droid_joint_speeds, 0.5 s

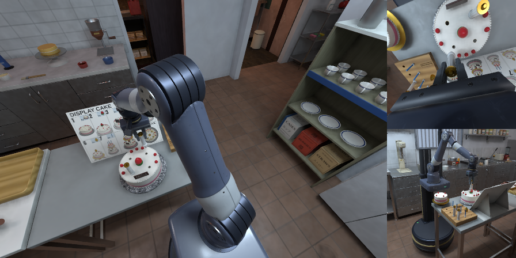R joints -24 36 81 0 63 23, 498 192 223, 0 0 -100, -1 100 0, 22. Torso joints 537. Base. Camera 13 125 779, 60 -24 -76, -37 -93 0

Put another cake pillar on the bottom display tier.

[-0.30, 0.18, -0.27, 0.00, 0.08, 0.30, 1.00, 0.000, 0.000, 0.000, 0.000]
